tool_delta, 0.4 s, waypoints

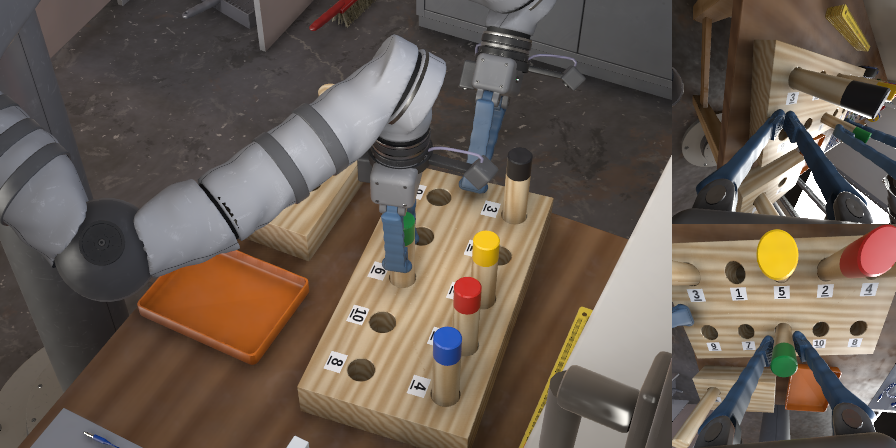R 27 966 855, -1 100 0, -24 0 -97, 28. L 127 1008 998, -25 75 -62, -27 -67 -69, 0. Camera 1073, -4 73 68, 100 5 0

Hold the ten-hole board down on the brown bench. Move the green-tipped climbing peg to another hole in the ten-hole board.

R501500508500501502472 L500497504500500500500
